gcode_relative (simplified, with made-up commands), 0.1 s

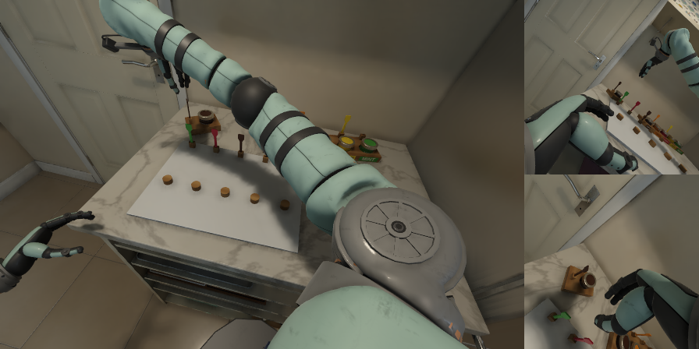R 653 -353 222, -15 -9 -98, 53 -85 0, 27, tips 13 19 104, 18 59 106, 4 59 105. L 511 1 58, -50 -86 -3, -86 50 0, 68, tips 13 1 104, 18 -80 106, 3 -80 105. Base. Head -48 41. Camera 117 -63 489, 42 -56 -72, -74 -67 10

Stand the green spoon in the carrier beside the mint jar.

T1 G91 G1 X0.2 Y-0.1 Z-22.3 A0.0 B0.0 C0.0 S27.5
T2 G91 G1 X0.0 Y0.0 Z0.0 A0.0 B0.0 C0.0 S68.7
